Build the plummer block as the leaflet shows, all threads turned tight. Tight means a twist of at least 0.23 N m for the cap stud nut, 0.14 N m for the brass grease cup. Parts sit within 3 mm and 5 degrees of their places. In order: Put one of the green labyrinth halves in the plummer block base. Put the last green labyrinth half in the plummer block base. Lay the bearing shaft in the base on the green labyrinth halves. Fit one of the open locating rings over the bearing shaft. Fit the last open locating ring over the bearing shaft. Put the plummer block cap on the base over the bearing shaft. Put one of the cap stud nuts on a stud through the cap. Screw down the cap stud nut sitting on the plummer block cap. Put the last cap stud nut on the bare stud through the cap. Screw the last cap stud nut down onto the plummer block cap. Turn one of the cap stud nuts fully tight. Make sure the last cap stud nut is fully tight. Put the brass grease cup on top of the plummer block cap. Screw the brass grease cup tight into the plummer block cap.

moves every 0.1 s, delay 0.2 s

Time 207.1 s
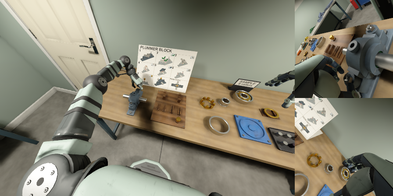C552 R610567308500600499525501597081t513490603i518589604m503590605r489590602e613534223 L481632376500600500420500560016t516481591i514440591m506464559r492466552e445575325 E514552

hold
Lm500500501
L499498497
hold
L499499498
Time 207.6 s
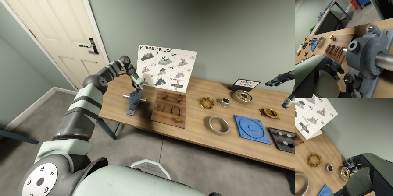C552 R610567308500600499525501597081t513490603i518589604m503590605r489590602e613534223 L481632376500600500420500560016t514481591i514441591m506464562r492466555e445575325 E514552

hold
hold
L500489498
L499480497500498500500t500498500i500502500
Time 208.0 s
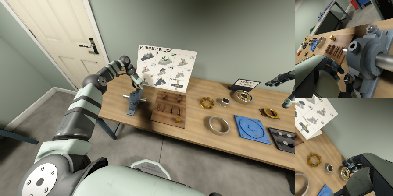C552 R610567308500600499525501597081t513490603i518589604m503590605r489590602e613534223 L481631376500600500420500560016t514481591i514441591m506464562r492466555e445574325 E514552

L497476490501491500500t499498499i500502499
L495480481501484500500t500493498i501507498m500500498r500500499
L493487474500476500500t500500499i500501500m499500500r500500501
L492494471499472499500t501495499i501505499m500500499r500500499
